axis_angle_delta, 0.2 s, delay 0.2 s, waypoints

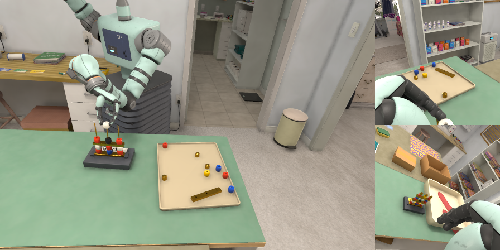R 406 3 474, 0 0 -100, 100 0 0, 81, tips 13 -10 103, 18 89 104, 3 90 105. L 518 421 155, 53 36 -77, 56 -83 0, 6, tips 13 -26 105, 13 -52 105, 6 -37 54. Base. Camera 882 936 536, -73 -44 -53, -56 82 9

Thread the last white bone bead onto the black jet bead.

right position: 0.0 0.0 0.0; rotation: -0.46 0.86 0.20 0.2
left position: 0.0 0.0 -3.8; gripper: 0.0; thumb: -0.1 -0.2 0.0; index: 0.0 0.2 0.0; middle: 0.0 0.0 0.0
base: 0.0 0.0 0.0
